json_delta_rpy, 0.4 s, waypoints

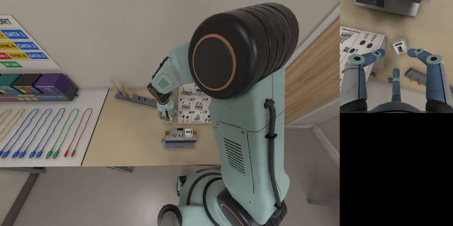R 407 217 109, 9 -16 -98, 35 93 -12, 58, tips 0 -37 147, 32 18 147, -32 18 146. Base. Head 0 58. Camera 38 210 705, 53 0 -85, 0 -100 0

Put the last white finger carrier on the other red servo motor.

{"arm": {"position": {"x": 0.4, "y": 0.1, "z": -44.4}, "rotation": {"roll": -2.7, "pitch": 3.4, "yaw": 22.3}, "grip": 0.41, "thumb": {"thumb_x": 0.0, "thumb_y": -0.1, "thumb_z": 0.0}, "index": {"index_x": 0.9, "index_y": 0.0, "index_z": 0.0}, "middle": {"middle_x": 0.3, "middle_y": 0.2, "middle_z": 0.0}}}
